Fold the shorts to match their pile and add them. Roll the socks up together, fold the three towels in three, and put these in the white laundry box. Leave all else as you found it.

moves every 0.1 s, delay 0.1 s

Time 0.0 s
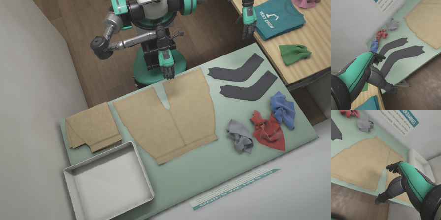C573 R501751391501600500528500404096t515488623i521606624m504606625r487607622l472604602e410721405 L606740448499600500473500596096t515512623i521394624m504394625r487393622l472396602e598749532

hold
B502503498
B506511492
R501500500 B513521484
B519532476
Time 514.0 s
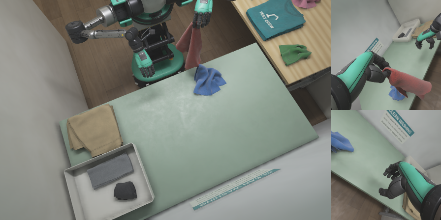C573 R472746385504600491548490413043t515518624i521576625m504576625r487577622l472579609e375718428 L533695419495597476519525595000t517457623i524443626m505445625r487450621l472448610e586714493

hold
hold
hold
hold
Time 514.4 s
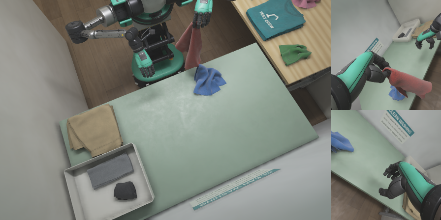C573 R472746385504600491548490413043t515518624i521576625m504576625r487577622l472579609e375718428 L533695419495597476519525595000t517457623i524443626m505445625r487450621l472448610e586714493

hold
hold
hold
hold
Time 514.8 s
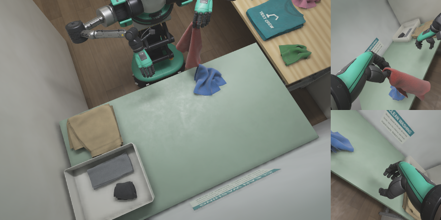C573 R472746385504600491548490413043t515518624i521576625m504576625r487577622l472579609e375718428 L533695419495597476519525595000t517457623i524443626m505445625r487450621l472448610e586714493

hold
hold
hold
hold
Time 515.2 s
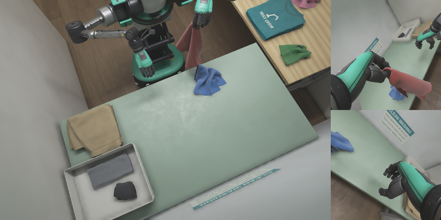C573 R472746385504600491548490413043t515518624i521576625m504576625r487577622l472579609e375718428 L533695419495597476519525595000t517457623i524443626m505445625r487450621l472448610e586714493

hold
hold
hold
hold
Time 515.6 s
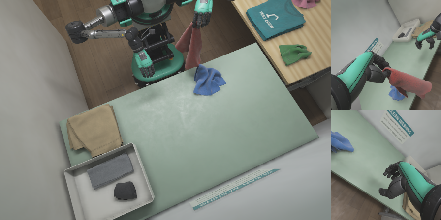C573 R472746385504600491548490413043t515518624i521576625m504576625r487577622l472579609e375718428 L533695419495597476519525595000t517457623i524443626m505445625r487450621l472448610e586714493

R513504497500496500500t500502500i500499500m500499500r500499500l500499500 L506500499500498500500
R525509493501493500500t500506500i500495500m500495500r500495500l500495500 L513500497500496500500
R532512491501491501500 L518501496500494500500
R533512492501491501500t500505500i500495500m500495500r500495500l500495500 L518501496500494500500
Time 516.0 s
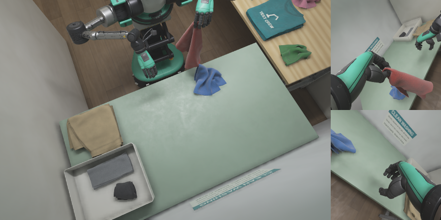C573 R477747384505600492552491415040t515520624i521574625m504575625r487575622l472577609e378717426 L535695419496597476516525596000t517457623i524443626m505445625r487450621l472448610e587715494

R532511493500491500500t501508498i500496499m500498499 L516500496500494500500
R531511494500491500500t500501500i500498500m500498500 L515499497500494500500
R530511494500490500500t500506499i500497500m500498500e523496489 L515500497500494499500
R531512495501490500500t501513497i499493499m500496499e523498489 L515501497500495499500
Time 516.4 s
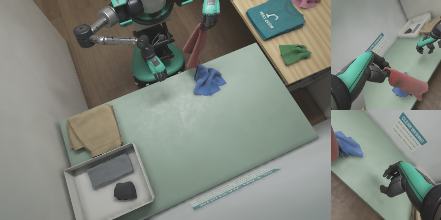C573 R489752382504600494562492422027t515527624i521569625m504570625r487570622l472572609e388716420 L542695417497597475509525597000t516457623i524443626m505445625r487450621l472448610e588715495

R531511496501491500500t500497500i500501500m500500501e525500489 L515501497500495500500
R530511497501491500500m500501500 L515500497500494500500
R529512498500491500500 L515501497500494500500
R530512498500491500500m500501500 L514500497500495499500
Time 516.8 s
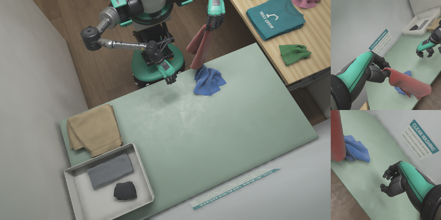C573 R503758380504600496573495432025t515528623i521568625m504569625r487570622l472572609e399716415 L549696416500597476500524597000t516457623i524443626m505445625r487450621l472448610e588716496

R530512500500492500500 L513501498500497500500
R529512501500494500500 L514500498
R529512501499495499500t500500501 L514500498
R529512501499494499500e525502496 L513501498
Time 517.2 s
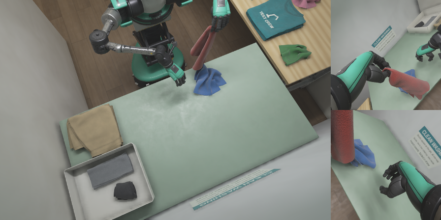C573 R514762380503600497580496440030t515524624i521569625m504569625r487570622l472572609e409718412 L554696415501597476495524597000t516457623i524443626m505445625r487450621l472448610e589716498

R529513502500494499500 L513501498
R529512502500494500500 L513501498
R529513503500495500500 L513502498
R529512503499495499500 L513501498
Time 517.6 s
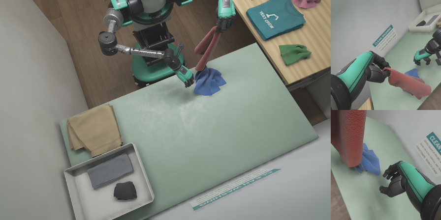C573 R528768380504600498585496448030t515524625i521569625m504569625r487570622l472572609e420720410 L561696414501597475495525597000t516457623i524443626m505445625r487450621l472448610e590717499

R529513504499494499500 L512501498
R528513505500494500500 L512501498
R528512506500494500500 L512501498
R526511506499495499500e523505503 L511501499
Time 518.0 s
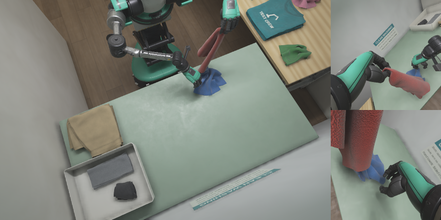C573 R538773382504600498589495454030t515524625i521569625m504569625r487570622l472572609e432724410 L565697413501597475495525597000t516457623i524443626m505445625r487450621l472448610e591718500

R517507504499497499500 L507501500
R506503502
hold
hold
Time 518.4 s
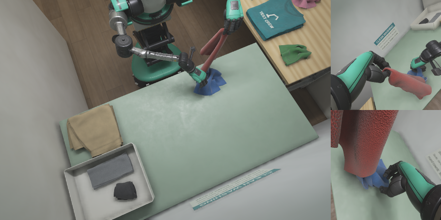C573 R547777384504600498591495459030t515524625i521569625m504569625r487570622l472572609e438725411 L569698412501597475495525597000t516457623i524443626m505445625r487450621l472448610e591719500

hold
hold
R500500500
R500500499
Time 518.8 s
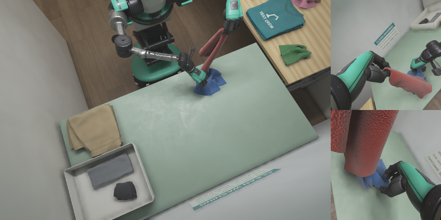C573 R547777384505600498591495459030t515524625i521569625m504569625r487570622l472572609e438725411 L569698412501597475495525597000t516457623i524443626m505445625r487450621l472448610e591719500

hold
hold
hold
hold
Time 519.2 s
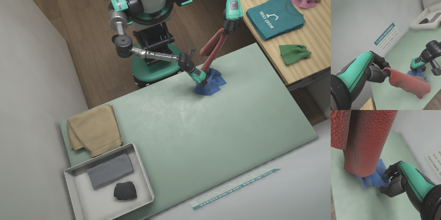C573 R547777384505600498591495459030t515524625i521569625m504569625r487570622l472572609e438726411 L569698412501597475495525597000t516457623i524443626m505445625r487450621l472448610e591719500

hold
hold
hold
hold
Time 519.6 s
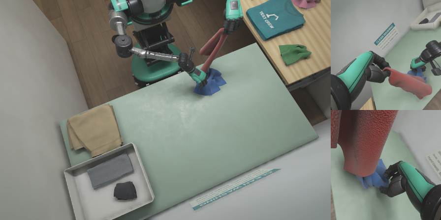C573 R547777384505600498591495459030t515524625i521569625m504569625r487570622l472572609e438726411 L569698412501597475495525597000t516457623i524443626m505445625r487450621l472448610e591719500

hold
hold
hold
hold
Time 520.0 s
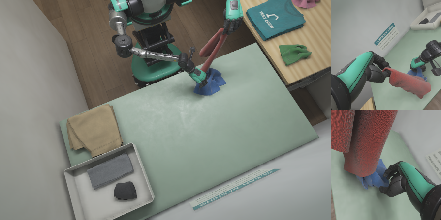C573 R547777384505600498591495459030t515524625i521569625m504569625r487570622l472572609e438726411 L569698412501597475495525597000t516457623i524443626m505445625r487450621l472448610e591719500

hold
hold
hold
hold
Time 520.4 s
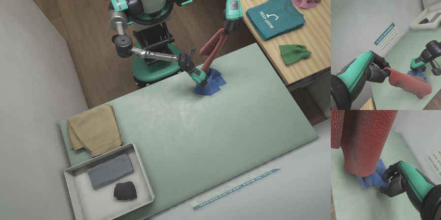C573 R547777384505600498591495459030t515524625i521569625m504569625r487570622l472572609e438726411 L569698412501597475495525597000t516457623i524443626m505445625r487450621l472448610e591719500

hold
hold
hold
hold
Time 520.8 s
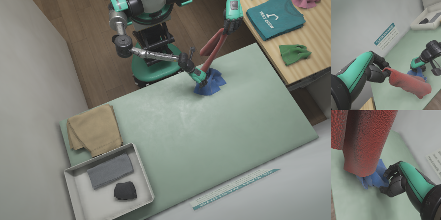C573 R547777384505600498591495459030t515524625i521569625m504569625r487570622l472572609e438726411 L569698412501597475495525597000t516457623i524443626m505445625r487450621l472448610e591719500

hold
hold
hold
hold
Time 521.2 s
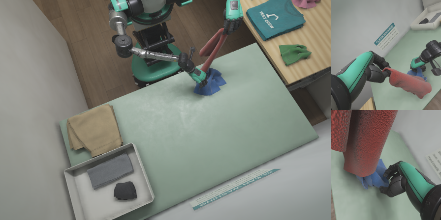C573 R547777384505600498591495459030t515524625i521569625m504569625r487570622l472572609e438726411 L569698412501597475495525597000t516457623i524443626m505445625r487450621l472448610e591719500

hold
hold
hold
hold
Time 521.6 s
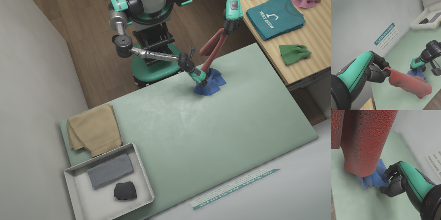C573 R547777384505600498591495459030t515524625i521569625m504569625r487570622l472572609e438726411 L569698412501597475495525597000t516457623i524443626m505445625r487450621l472448610e591719500

hold
hold
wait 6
R506503503
R511507504
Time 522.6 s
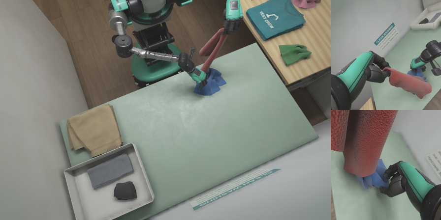C573 R547777384505600498591495459030t515524625i521569625m504569625r487570622l472572609e438726411 L569698412501597475495525597000t516457623i524443626m505445625r487450621l472448610e591719500

R513510505
R512510504
R510510503
R507510503
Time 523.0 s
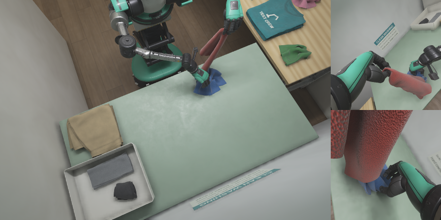C573 R552781385505600498591495459030t515524625i521569625m504569625r487570622l472572609e443728412 L569698412501597475495525597000t516457623i524443626m505445625r487450621l472448610e591719500

R504512502
R503514502
R502515501
R502515501
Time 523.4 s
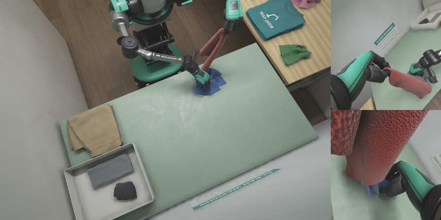C573 R554786386505600498591495459030t515524625i521569625m504569625r487570622l472572609e446730412 L569698412501597475495525597000t516457623i524443626m505445625r487450621l472448610e591719500

R501513501
R500509501
R500505500 L501499500500499500500
L502498501499498500500
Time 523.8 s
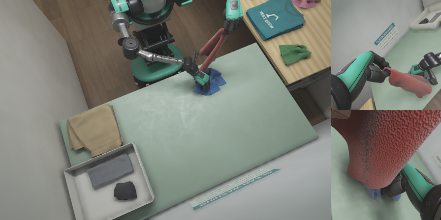C573 R554791386505600498591495459030t515524625i521569625m504569625r487570622l472572609e446733412 L569698412501597475495525597000t516457623i524443626m505445625r487450621l472448610e591719500

L505497501499497499500
Rt500500499 L508496502499497499500
L510495502499498500500
L513493502499498500500
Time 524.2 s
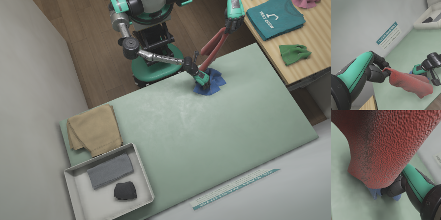C573 R554791386505600498591495459030t515524624i521569625m504569625r487570622l472572609e446733412 L571697413503597474492526596000t516457623i524444626m505444625r487450621l472448610e591719501

L515492503499498500500e501497507
Rt500502500i500499500m500499500r500495500l501495500 L517492503498497500500
Rt501507499i500497499m500498499r500494500l501494500 L518491504
Rt501512498i499494499m500496499 L520490504499498500500
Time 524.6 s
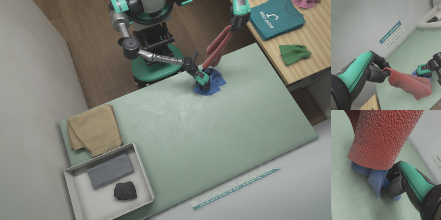C573 R555791386505600498591495459029t515525624i521569625m504569625r487567622l472570609e447733412 L578694414503596472489528595000t516457622i524444626m505444625r487450621l472448610e592718503

L521489504499497500500
Rt500504500i500497500r500498500l500498500 L520490504
Rt499499501m500499500r500497500l500497500 L513493503499499499500
Rt499496501r500497500l500497500 L505496502
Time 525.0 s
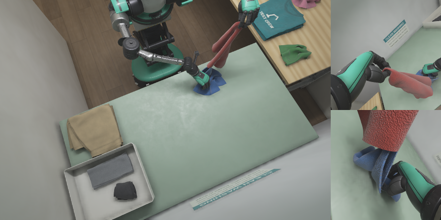C573 R555792386505600498591495459014t516536622i521564624m504565624r487563622l473566609e447733412 L586690416504596471486529595000t516457622i524444626m505444625r487450621l472448610e591717504

Rt499495501l500497500
Ri500500501m500499501r500498500
Rt499495502i500501501
hold
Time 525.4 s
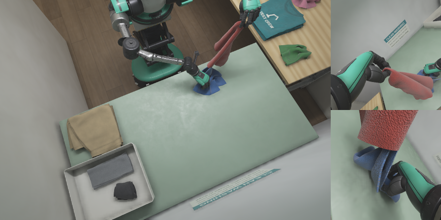C573 R555791386505600498591495459015t516534622i521564625m504565625r487560622l473562609e447733412 L586690416505596471486530595000t516457622i524444626m505444625r487450621l472448610e592717504

Rm500499500r500499500l500499500
R499501500i500499500m500499500r500499500l500498500
Rr500498500
Rm500499500
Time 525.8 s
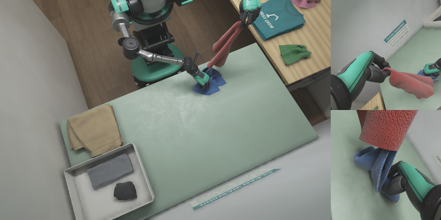C573 R555791386505600498591495459016t516533623i521564625m504564625r487559622l473561609e447733412 L586690416505596471486530594000t516457622i524444626m505444625r487450621l472448610e592717504

hold
hold
hold
hold
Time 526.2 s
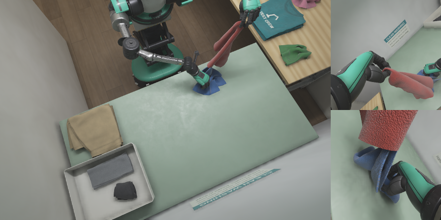C573 R555791386505600498591495459015t516533623i521564625m504563625r487558622l473560609e447733412 L586690416505596471486530594000t516457622i524444626m505444625r487450621l472448610e592717504

hold
hold
hold
hold
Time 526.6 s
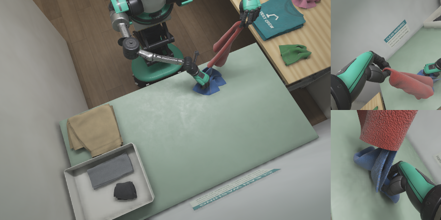C573 R555791386505600498591495459015t516533623i521564625m504563625r487558622l473560609e447733412 L586690416505596471486530594000t516457622i524444626m505444625r487450621l472448610e592717504

hold
hold
hold
hold
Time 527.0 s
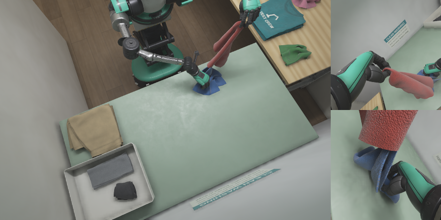C573 R555791386505600498591495459015t516533623i521564625m504563625r487558622l473560609e447733412 L586690416505596471486530595000t516457622i524444626m505444625r487450621l472448610e592717504

hold
hold
hold
hold
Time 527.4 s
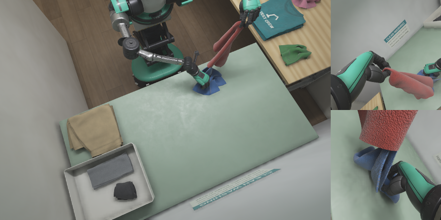C573 R555791386505600498591495459015t516533623i521564625m504563625r487558622l473560609e447733412 L586690416505596471486530595000t516457622i524444626m505444625r487450621l472448610e592717504

hold
hold
hold
hold
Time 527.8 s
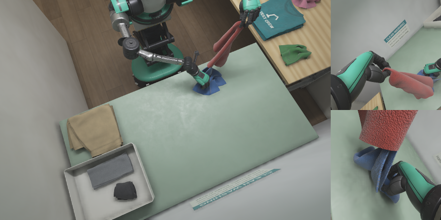C573 R555791386505600498591495459015t516533623i521564625m504563625r487558622l473560609e447733412 L586690416505596471486530595000t516457622i524444626m505444625r487450621l472448610e592717504

hold
hold
hold
hold
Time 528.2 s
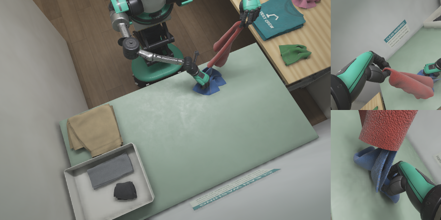C573 R555791386505600498591495459015t516533623i521564625m504563625r487558622l473560609e447733412 L586690416505596471486530595000t516457622i524444626m505444625r487450621l472448610e592717504

hold
hold
hold
hold
hold
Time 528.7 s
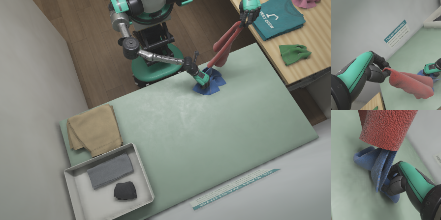C573 R555791386505600498591495459015t516533623i521564625m504563625r487558622l473560609e447733412 L586690416505596471486530594000t516457622i524444626m505444625r487450621l472448610e592717504

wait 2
L502496501
L505494501
L506492501
L505492501
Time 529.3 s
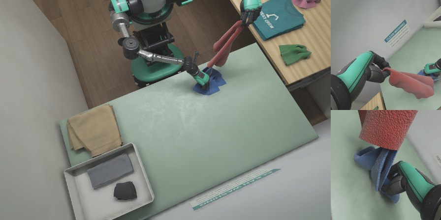C573 R555791386505600498591495459015t517533623i521564625m504563625r487558622l473560609e447733412 L587689416505596471486530595000t516457622i524444626m505444625r487450621l472448610e591716504

L505492501
L506492501
L507492501500499500500
L506492501
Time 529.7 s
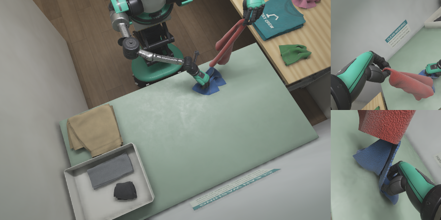C573 R555791387505600498591495459014t517534623i521564625m504563625r487558622l473560609e446733412 L590686416505596471486529595000t516457622i524444626m505444625r487450621l472448610e591715503

L506492501
L506492501
L506492502
L505493501
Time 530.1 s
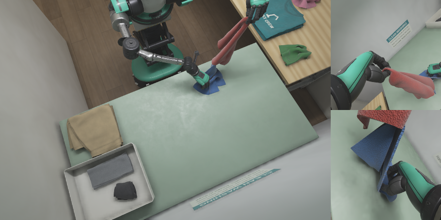C573 R555791386505600498591495459016t517533624i521564625m504563625r487558622l473560609e447733412 L592684416505596471485529594000t516457622i524444626m505444625r487450621l472448610e590713502

L503495501
hold
hold
hold
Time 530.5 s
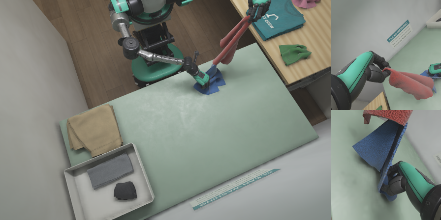C573 R555791386505600498591495459016t517533624i521564625m504563625r487558622l473560609e447733412 L594682417505596471485529594000t516457622i524444626m505444625r487450621l472448610e589712502

hold
hold
hold
hold
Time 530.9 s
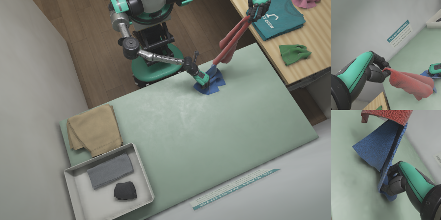C573 R555791386505600498591495459016t517533624i521564625m504563625r487558622l473560609e446733412 L594682417505596471485529594000t516457622i524444626m505444625r487450621l472448610e589712502

hold
hold
hold
hold
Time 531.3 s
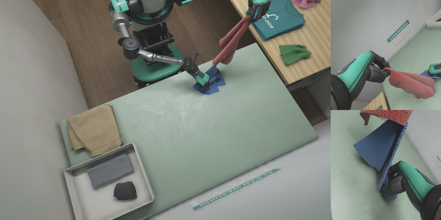C573 R555791386505600498591495459016t517533624i521564625m504563625r487558622l473560609e446733412 L594682417505596471485529594000t516457622i524444626m505444625r487450621l472448610e589712502

hold
hold
hold
hold
